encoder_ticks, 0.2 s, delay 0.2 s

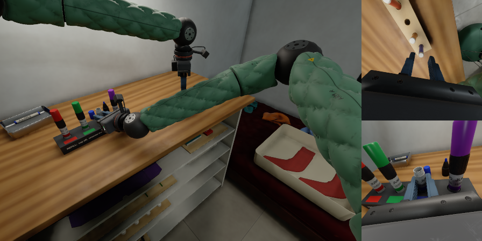R joints 100 12 -113 112 -11 -40 -66, 700 311 57, 53 83 -17, 84 -54 0, 20. L joints 119 21 -115 93 117 -75 154, 792 -20 128, 0 0 -100, -100 -2 0, 32. Torso joints 443. Base. Camera 151 0 437, 80 -1 -60, -1 -100 0
3188,2188,761,3319,1921,1592,1296,20,3404,2282,736,3110,3375,1190,3805,32,443,0,0,2048

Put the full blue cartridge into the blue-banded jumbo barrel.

3188,2188,761,3319,1921,1592,1296,1,3403,2283,736,3110,3374,1191,3804,32,443,0,0,2048
